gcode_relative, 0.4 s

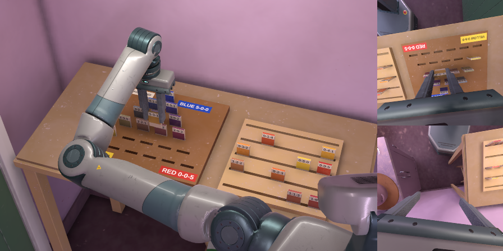R 681 -21 241, 0 0 -100, 0 100 0, 128. L 357 711 141, 0 -2 -100, -29 96 -2, 37. Base. Camera -500 -86 1316, 54 43 -72, 59 -81 -3

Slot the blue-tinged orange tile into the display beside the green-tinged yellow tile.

T2 G91 G1 X-29.7 Y55.1 Z-32.9 A0.0 B0.0 C0.0 S28.0
